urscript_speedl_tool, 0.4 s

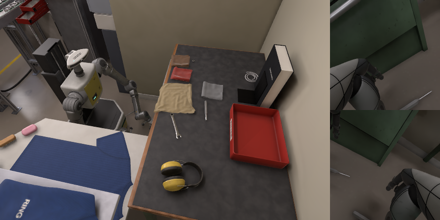R -270 1711 907, 2 100 4, 92 0 -40, 67, tips 9 -7 134, 17 106 135, 6 47 80, -11 44 71. L -121 1711 1094, -1 100 -5, -99 0 14, 69, tips 9 7 134, 17 -110 135, 7 -47 80, -11 -44 71. Base. Camera 1820, -1 78 62, 100 1 0

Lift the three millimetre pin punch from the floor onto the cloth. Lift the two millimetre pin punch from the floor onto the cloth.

speedl(in_tool([-0.003, 0.000, 0.019, 0.00, 0.00, 0.00]), a=5) # right
rq_move(149) # right
set_thumb([0.007, 0.032, -0.007]) # right
set_index([0.002, -0.035, -0.014]) # right
set_middle([0.000, 0.000, 0.000]) # right
set_ring([0.000, 0.000, 0.000]) # right
speedl(in_tool([-0.002, 0.000, 0.019, 0.00, 0.00, 0.00]), a=5) # left
rq_move(141) # left
set_thumb([0.006, -0.033, -0.005]) # left
set_index([0.000, 0.034, -0.002]) # left
set_middle([0.000, 0.000, 0.000]) # left
set_ring([0.000, 0.000, 0.000]) # left
set_base([0.000, 0.000, 0.000])
